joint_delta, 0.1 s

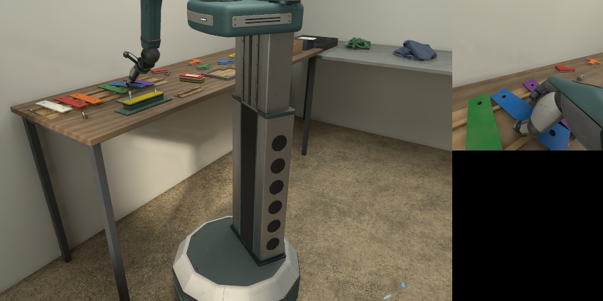R joints 73 83 84 -38 52, 278 -593 875, 57 -23 -79, -38 -93 0, 27, tips 15 17 124, 15 75 125, 6 44 71. Torso joints 881. Base. Camera 521 1060 1325, -37 -81 -45, -91 41 -1

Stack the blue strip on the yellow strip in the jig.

R500500500500500485t501512498i501486498m500500497 B500500500
